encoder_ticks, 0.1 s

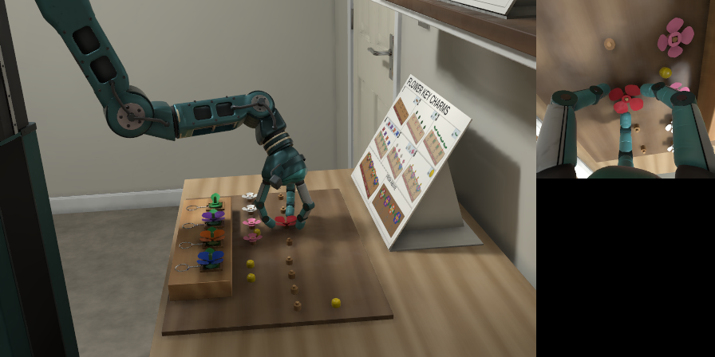R joints -31 14 77 -36 -73 -113, 464 158 32, 0 0 -100, -86 50 0, 52, tips 0 -35 152, 29 17 152, -29 17 152. Torso joints 784. Base. Camera 707 -1031 592, -21 91 -36, 98 21 -5
1697,2204,2923,1639,1223,757,52,0,-35,152,29,17,152,-29,17,152,784,0,0,2048

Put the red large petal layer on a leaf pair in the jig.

1697,2201,2951,1643,1203,743,49,0,-34,152,28,16,153,-28,16,153,784,0,0,2048
